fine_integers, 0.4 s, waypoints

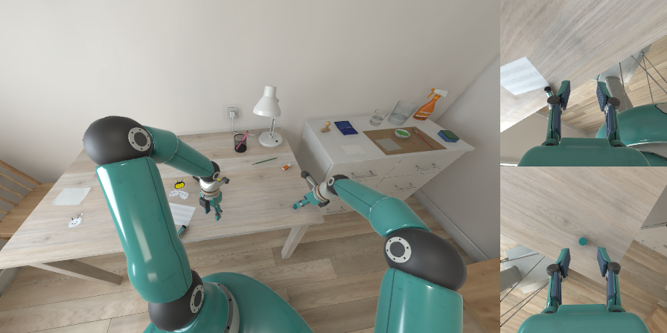R 586 97 93, 10 38 -92, 96 -27 0, 48. L 295 374 101, -17 -2 -98, 8 -100 1, 46. Camera 124 48 751, 54 41 -73, 60 -80 0
58593,9669,9295,-22794,-17294,-4582,4760,29463,37401,10094,31106,1205,-2756,4645

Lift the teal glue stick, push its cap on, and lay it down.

58542,10823,7245,-22776,-17290,-4613,4761,19474,46009,9249,31074,1255,-3726,4645
